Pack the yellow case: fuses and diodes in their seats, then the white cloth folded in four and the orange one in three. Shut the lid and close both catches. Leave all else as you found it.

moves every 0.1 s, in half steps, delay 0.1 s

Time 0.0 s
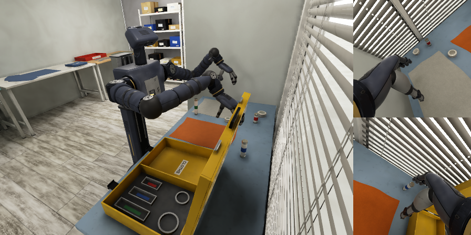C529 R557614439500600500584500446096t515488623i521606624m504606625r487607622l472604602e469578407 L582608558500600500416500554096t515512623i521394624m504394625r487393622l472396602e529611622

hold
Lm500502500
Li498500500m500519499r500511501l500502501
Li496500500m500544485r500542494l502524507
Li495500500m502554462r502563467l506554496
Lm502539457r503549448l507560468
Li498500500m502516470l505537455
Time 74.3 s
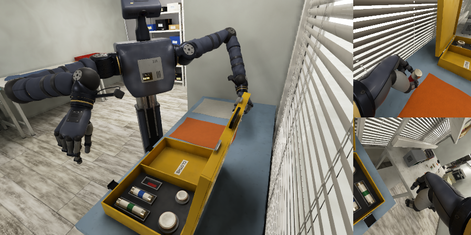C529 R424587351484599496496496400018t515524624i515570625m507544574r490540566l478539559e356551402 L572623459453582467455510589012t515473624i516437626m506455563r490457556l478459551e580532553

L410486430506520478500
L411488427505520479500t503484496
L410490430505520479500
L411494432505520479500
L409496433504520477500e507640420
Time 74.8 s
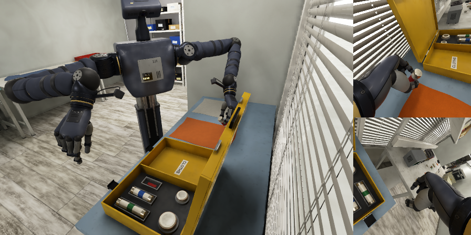C529 R424587351484599496496496400018t515524624i515570625m507544574r490540566l478539559e356551402 L549619440465591479475512596012t516473624i516437626m506455563r490457556l478459551e586548543

L408498431504520477500e495644399
L407500433504520477500
L406502432503520475500
L405506434503520475500
L403508435503522475500
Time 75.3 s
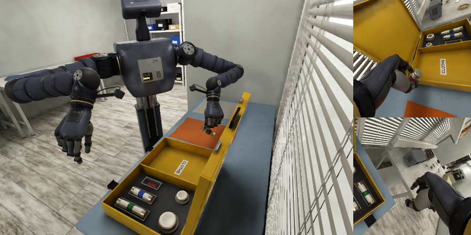C529 R424587351484599496496496400018t515524624i515570625m507544574r490540566l478539559e356551402 L525620422482598488496511599012t516473624i516437626m506455563r490457556l478459551e584583515

L404510437503522475500
L404514437501520476500e432534370
L403516439501520476500e426522379
L403520439501520474500e419514386
L404522441501520474500e414506396
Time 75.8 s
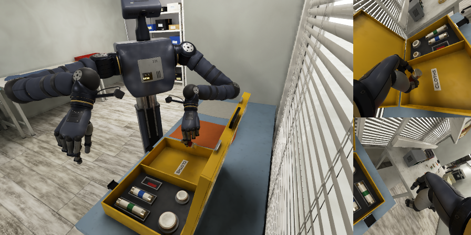C529 R424587351484599496496496400018t515524624i515570625m507544574r490540566l478539559e356551402 L500623405503600492518507598012t517473624i516437626m506455563r490457556l478459551e567596479

L404524443501520474500e411498406
L405528445501520474500e407494416
L403532446501520474500e402490425
L406532447501520474500e399486434
L414532452499518477500e409478443
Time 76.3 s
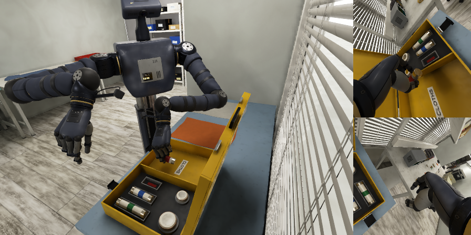C529 R424587351484599496496496400018t515524624i515570625m507544574r490540566l478539559e356551402 L476630389526596492536498593012t517473624i516437626m506455563r490457556l478459551e543595454

L426528460498516479500e425466450
L449520473499512486500e446470466
L470512484499506492500e466484483
L489508494499502498500
hold
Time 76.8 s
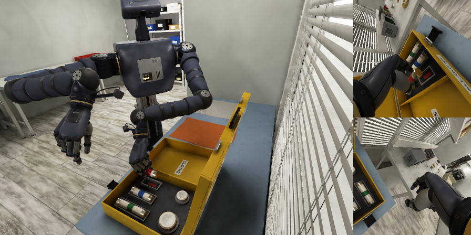C529 R424587351484599497496496400018t515524624i515570625m507544574r490540566l478539559e356551402 L460637380541590488547491588012t517473624i516437626m506455563r490457556l478459551e524589443

hold
Lt500485496
hold
L500504500
L500512500501502497500
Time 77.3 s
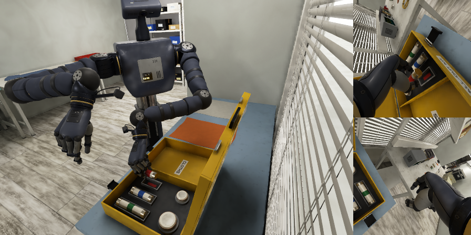C529 R424587351484599497496496400018t515524624i515570625m507544574r490540566l478539559e356551402 L459637379541590487547491588012t516473624i516437626m506455563r490457556l478459551e524589443

L500522500502502495500
L500532500502500493500
L500536500502500493500
L502534499
L501526502501502497500
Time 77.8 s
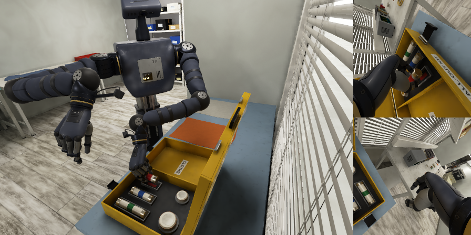C529 R424587351484599497496496400018t515524624i515570625m507544574r490540566l478539559e356551402 L460644379545588488547488587012t516473624i516437626m506455563r490457556l478459551e521591443

L501520502
L500512500
L500508500t500488497i501512496
Lt500496499i500504499
Lt500501500i500499500
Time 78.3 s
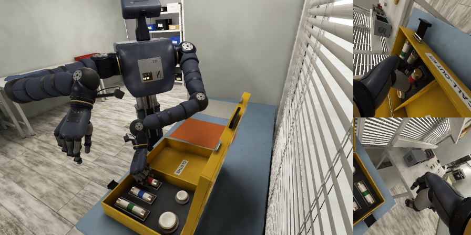C529 R424587351484599496496496400018t515524624i515570625m507544574r490540566l478539559e356551402 L460648379546588488548487587012t516474624i516438625m506455563r490457556l478459551e520592444

Lt500501500i500497500
Lt500502500i500495501
Lt500502500i500495501
Li500494501
Lt500500499i501494500m500500501r500501501l500500501
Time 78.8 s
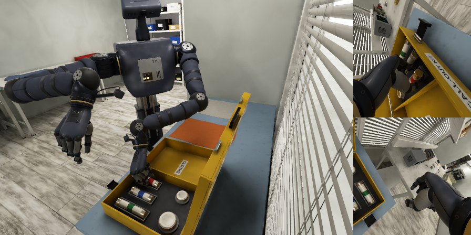C529 R424587351484599496496496400018t515524624i515570625m507544574r490540566l478539559e356551402 L460648379546588488548487587017t516477624i516436625m506455563r490457556l478459551e520592444

Lt500498500i500497500m500501505r500502504l500500503
Lt499498500m500500506r500501503l500501503
Li499500500m500500506r500502506l501502505
Lm500500506r500501504l501501503
Lm500501504r500500504l500500503
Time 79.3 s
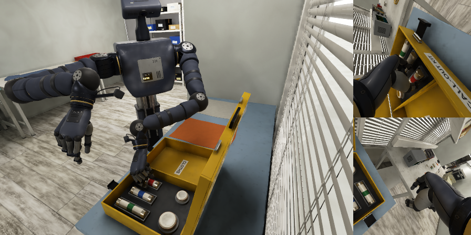C529 R424587351484599497496496400018t515524624i515570625m507544574r490540566l478539559e356551402 L460649379546588488548487587018t515476624i516430626m506456569r490459560l478460555e520593444

Lm500501503r500500502l500500502
Lm500500502r500500502
R501500502 Lr500500502l501500501
R503506507 L500492500r500500502l501500501
R506516515 L500484500
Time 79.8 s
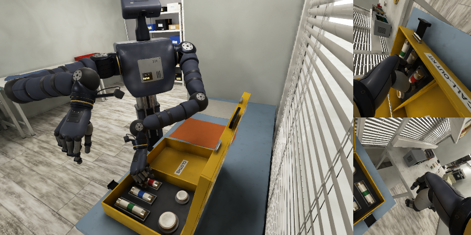C529 R424587351484599496496496400018t515524624i515570625m507544574r490540566l478539559e356551402 L460649379546588488548487587018t515476624i515430626m506456574r490459565l478460558e520592444

R511530528 L503468501
R516542541 L507456502500498500500l500501501
R519550548 L519446503500496504500e529478491
R520548546501498497500 L536444505499494509500
R515536533 L561448508501490513500
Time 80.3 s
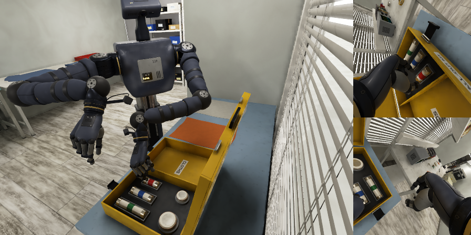C529 R428597360484599496496496400018t515524624i515570625m507544574r490540566l478539559e356554402 L462638380544589489546488588018t515476624i515430626m506456574r490459566l478461560e523589443

R511522522 L575456511501486514500
R504510511 L578462512501486514500
L571468511501488514500
L550478508502490510500
L529488504500494506500
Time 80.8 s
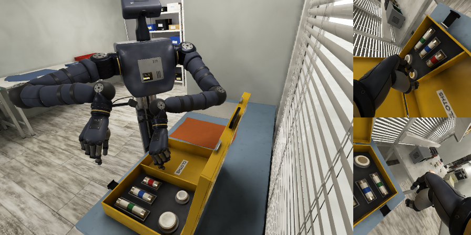C529 R429601364485599497497496400018t515524624i515570625m507544574r490540566l478539559e357556402 L480628383533594493538493592018t515476624i515430626m506456574r490459566l478461560e542588448

L513494501
hold
hold
hold
B496500501
B485500501
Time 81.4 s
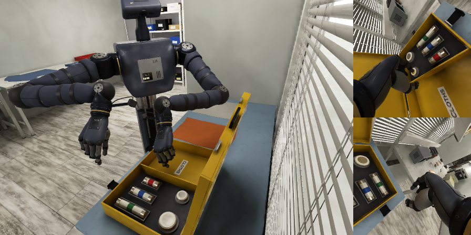C529 R429601364485599497497496400018t515524624i515570625m507544574r490540566l478539559e357556402 L483627383532595494536494593018t515476624i515430626m506456574r490459566l478461560e545588450

B469500502
B455500504
B447500505
B444500505
B448500505
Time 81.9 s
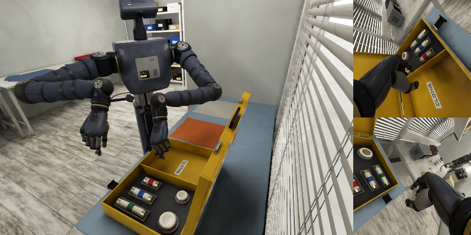C529 R423601380485599497498497400018t515524624i515570625m507544574r490540566l478539559e350556417 L477627399532595494536494593018t515476624i515430626m506456574r490459566l478461560e539588467

B457500504
B471500503
L502504495
B498500504
B501500510
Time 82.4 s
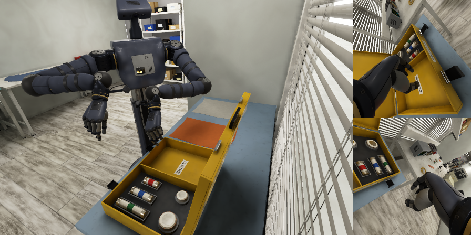C529 R417600398485599496499496400018t515524624i515570625m507544574r490540566l478539559e344556433 L470626418532595494534494594018t515476624i515430626m506456574r490459566l478461560e531588486

B500500520
R501498504 B500500530
R502496506 B500500539
L503498503 B500500547
B500500554
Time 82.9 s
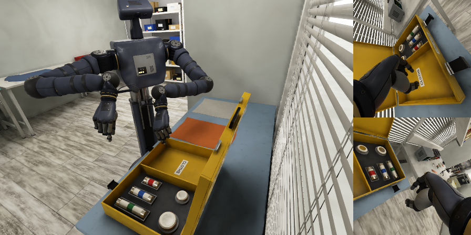C529 R429601396485599495508496400018t515524624i515570625m507544574r490540566l478539559e353556426 L480626421532595497526494596018t515476624i515430626m506456574r490459566l478461560e536588494

R504502499 L504502499 B500500561
B500500567
R501498504 B500500572
L501500504500498500500 B500500577
L501500502 B500500580
